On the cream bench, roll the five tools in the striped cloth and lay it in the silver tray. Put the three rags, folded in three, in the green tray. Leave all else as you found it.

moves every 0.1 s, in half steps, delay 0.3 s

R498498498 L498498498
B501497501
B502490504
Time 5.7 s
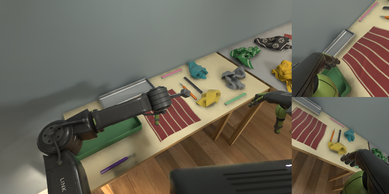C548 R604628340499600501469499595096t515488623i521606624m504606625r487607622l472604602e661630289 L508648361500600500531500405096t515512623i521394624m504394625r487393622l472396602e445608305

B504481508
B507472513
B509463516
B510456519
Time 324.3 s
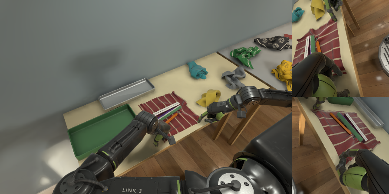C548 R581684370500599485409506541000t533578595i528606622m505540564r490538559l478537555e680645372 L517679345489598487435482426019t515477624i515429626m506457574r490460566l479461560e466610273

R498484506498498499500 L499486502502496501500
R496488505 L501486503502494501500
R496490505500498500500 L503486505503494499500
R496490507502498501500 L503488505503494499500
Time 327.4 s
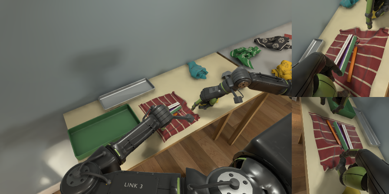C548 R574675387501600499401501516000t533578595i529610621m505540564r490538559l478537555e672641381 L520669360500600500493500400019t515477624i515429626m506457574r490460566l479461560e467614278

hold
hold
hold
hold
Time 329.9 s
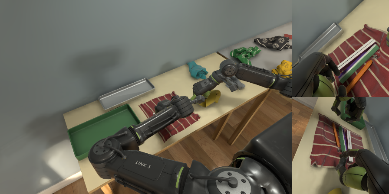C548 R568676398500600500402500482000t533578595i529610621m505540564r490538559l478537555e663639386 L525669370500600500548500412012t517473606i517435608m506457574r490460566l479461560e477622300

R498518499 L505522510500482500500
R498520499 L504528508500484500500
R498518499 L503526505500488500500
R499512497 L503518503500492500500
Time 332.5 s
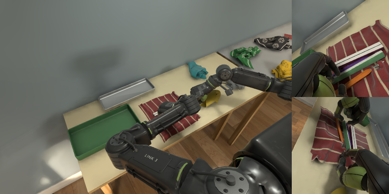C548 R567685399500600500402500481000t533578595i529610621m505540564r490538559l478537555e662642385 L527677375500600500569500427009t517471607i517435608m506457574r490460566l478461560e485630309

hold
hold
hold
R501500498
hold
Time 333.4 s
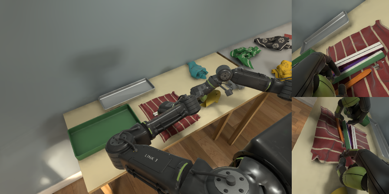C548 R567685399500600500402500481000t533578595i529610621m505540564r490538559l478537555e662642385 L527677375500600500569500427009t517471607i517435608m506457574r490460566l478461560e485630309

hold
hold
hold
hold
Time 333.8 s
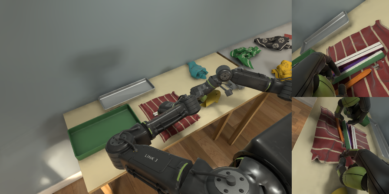C548 R567685399499600500402499481000t533578595i529610621m505540564r490538559l478537555e662643385 L528677375500600500569500427009t517471607i517435608m506457574r490460566l478461560e485630309

Ri500499500
hold
hold
hold
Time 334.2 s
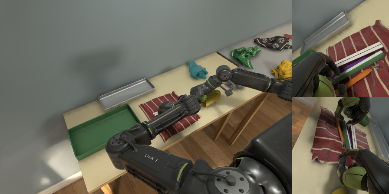C548 R567685399499600500402499481000t533578595i529610621m505540564r490538559l478537555e662643385 L528677375500600500569500427009t517471607i517435608m506457574r490460566l478461560e485630309

hold
hold
Ri500499501
hold
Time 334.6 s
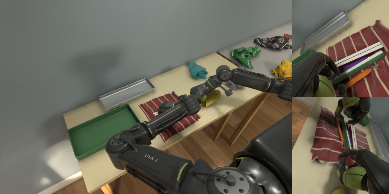C548 R567685399499600500402499481000t533578595i529610621m505540564r490538559l478537555e662643385 L527677375500600500569500427009t517471607i517435608m506457574r490460566l478461560e485630309

hold
hold
hold
hold
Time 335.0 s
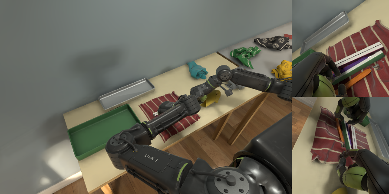C548 R567685399499600500402499481000t533578595i529610621m505540564r490538559l478537555e662643385 L528677375500600500569500427009t517471607i517435608m506457574r490460566l478461560e485630309

hold
hold
hold
hold
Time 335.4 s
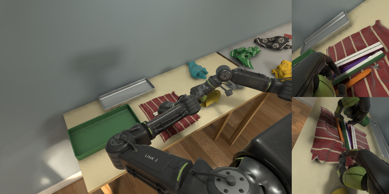C548 R567685399499600500402499481000t533578595i529610621m505540564r490538559l478537555e662643385 L528677375500600500569500427009t517471607i517435608m506457574r490460566l478461560e485630309

Ri500498500
hold
hold
hold
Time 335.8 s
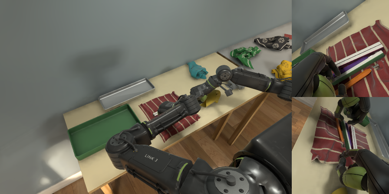C548 R567685399499600500402499481000t533578595i529610621m505540564r490538559l478537555e662643385 L528677375500600500569500427009t517471607i517435608m506457574r490460566l478461560e485630309

hold
Ri499497501
hold
hold
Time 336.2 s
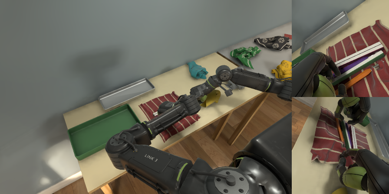C548 R567685399499600499402499481000t533578595i529610621m505540564r490538559l478537555e662643385 L527677375500600500569500427009t517471607i517435608m506457574r490460566l478461560e485630309

Ri500497502
hold
hold
Ri500498501
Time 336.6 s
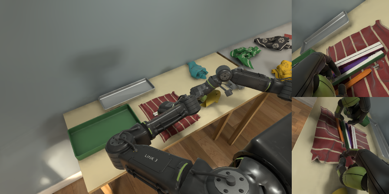C548 R567685399499600499402499481000t533578595i528610621m505540564r490538559l478537555e662643385 L527677375500600500569500427009t517471607i517435608m506457574r490460566l478461560e485630309

hold
hold
Ri500499500
hold
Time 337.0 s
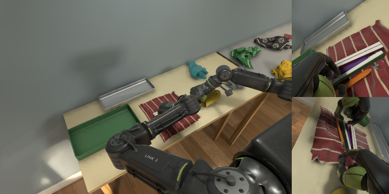C548 R567685399499600499402499481000t533578595i529609622m505540564r490538559l478537555e662643385 L527677375500600500569500427009t517471607i517435608m506457574r490460566l478461560e485630309

hold
hold
hold
Li500499501
Lt501506508i499492510
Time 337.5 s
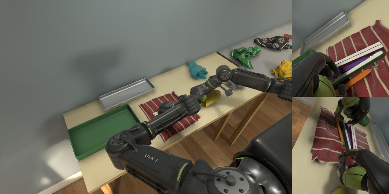C548 R567685399499600499402499481000t533578595i529610621m505540564r490538559l478537555e662643385 L527677375500600500569500427009t517471607i517435608m506457574r490460566l478461560e485630309

Lt501516515i497477516
Lt499532516i498469514
Lt498532509i500470505
Lt498524501i501483499
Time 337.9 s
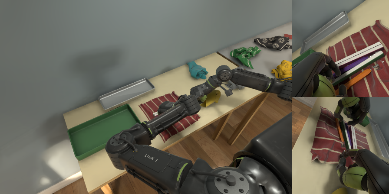C548 R567685399499600499402499481000t533578595i529610621m505540564r490538559l478537555e662643385 L527677375500600500569500427016t518474611i517430615m506457574r490460566l478461560e485630309

Lt498512498i500493498
Lt499505499
hold
hold
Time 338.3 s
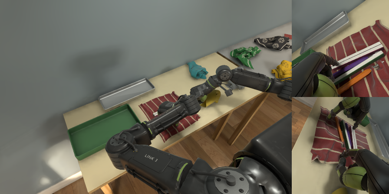C548 R567685399499600499402499481000t533578595i529610621m505540564r490538559l478537555e662643385 L527677375500600500569500427067t516509624i515397625m506457574r490460566l478461560e485630309

L497498495t500488501i500506500
L494500492t500484501i500511500
L493500489t500486501
L492500487t500488500i500510500
L492500487t500487500i500512500e490494491
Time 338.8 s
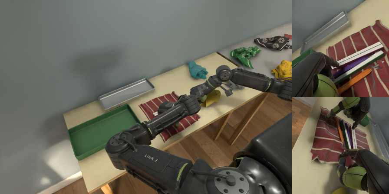C548 R567685399499600499402499481000t533578595i529610621m505540564r490538559l478537555e662643385 L527677375500600500569500427066t515509624i515399625m506457574r490460566l478461560e484630308

L492500487t500487500i500512500e490492491
L491500489t500489500i500511500
L494500492t500491500i500512500
Ri500498501 Lt500492500i500512500
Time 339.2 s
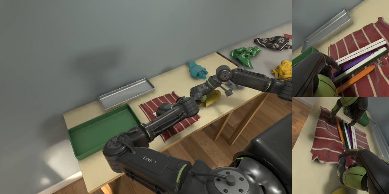C548 R567685399499600499402499481000t533578595i529610621m505540564r490538559l478537555e662643385 L526678373500600500569500427040t515491624i515415626m506457574r490460566l478461560e483629306

Lt500491500i500506500
Lt500497500i500505500
Lt500496500i500503500
Lt500498499i500504499r500500499
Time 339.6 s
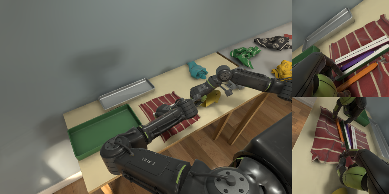C548 R567685399499600500402499481000t533578595i529610621m505540564r490538559l478537555e662643385 L524678371500600500569500427020t515478625i515430626m506457574r490460566l478461560e482629305

Lt500493498i501508498m500500498r500500498l501500498
Lt500498500i500502500m500499500r500500499l501500500
Ri500498500 Lt500496499i500504499m500500499r500500499l500500499
Lt500493498i501507498m500500497r500500497l500500497
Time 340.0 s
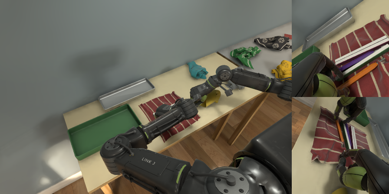C548 R567685399499600499402499481000t533578595i529610622m505540564r490538559l478537555e662643385 L524678371500600500569500427013t515473625i515435626m506457574r490460566l478461560e482629305

Lt500501501i500497501m500500501r500500501l500500501
hold
Ri500497501 Lr500500502l500500502
Li499498500r500500501
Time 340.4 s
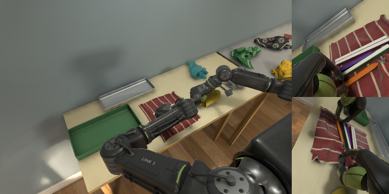C548 R567685399499600499402499481000t533578595i529610621m505540564r490538559l478537555e662643385 L524678371500600500569500427005t516469623i516440624m506457573r490460565l479461559e482629305

Ri500496502
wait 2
Ri500497501
hold
Ri500498501
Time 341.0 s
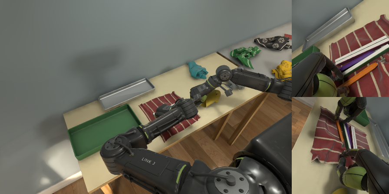C548 R567685399499600499402499481000t533578595i529610622m505540564r490538559l478537555e662643385 L524678371500600500569500427009t515471625i515436625m506456575r490460566l479461560e482629305

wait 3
L497500497
L495502494
L496504492
L497508491i500499500
R501498498500500500500i500498500 L500498500
Li500497501
